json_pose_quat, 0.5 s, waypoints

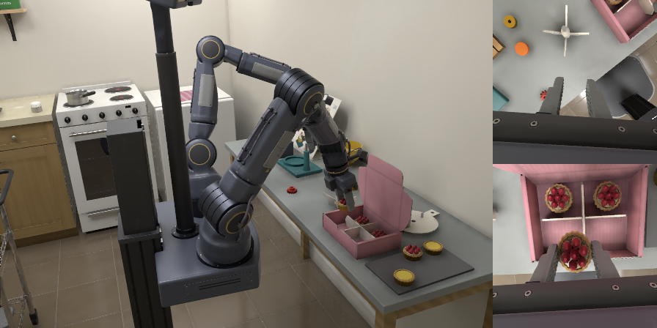R 469 -53 125, 26 3 -96, 12 -99 0, 43. L 455 187 242, 16 -13 -98, -64 -77 0, 30. Base. Camera -111 -1188 786, 21 90 -38, 97 -25 -5
{"right": {"position": [0.469, -0.053, 0.125], "rotation": [0.008, -0.989, -0.060, -0.133], "gripper": 0.043}, "left": {"position": [0.455, 0.187, 0.242], "rotation": [0.036, 0.935, -0.339, 0.099], "gripper": 0.030}, "base": [0.000, 0.000, 0.000]}

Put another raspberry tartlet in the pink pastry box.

{"right": {"position": [0.463, -0.039, 0.123], "rotation": [0.008, -0.990, -0.042, -0.131], "gripper": 0.041}}
